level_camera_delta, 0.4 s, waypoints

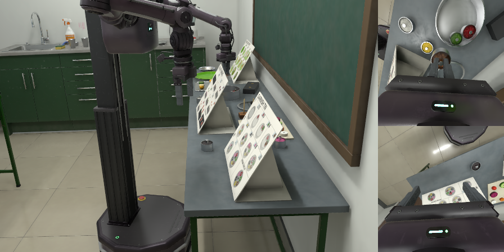R -30 379 1305, 1 100 -1, 31 1 95, 110. L 206 496 2209, 0 100 0, 91 0 43, 12. Base. Camera 684, -2 35 94, 100 4 0

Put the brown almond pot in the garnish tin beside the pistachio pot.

R500500500500500500500 L485566570500518500495 B500500500
